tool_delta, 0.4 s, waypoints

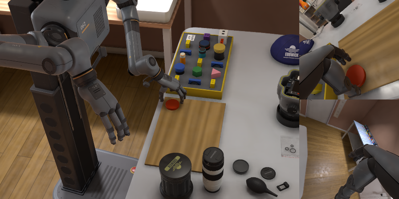R -176 917 884, -1 100 0, 64 1 -77, 96, tips 17 -13 122, 29 106 123, 6 107 125, -18 107 121. L -4 1466 1540, 0 100 0, -100 0 10, 74, tips 17 -2 124, 28 -92 125, 6 -93 125, -13 -40 66. Base. Camera 1517, -5 69 72, 100 7 0

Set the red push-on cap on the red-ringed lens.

R500500500 L500499526503500500501t500500500i500499500m500500500 B500500500
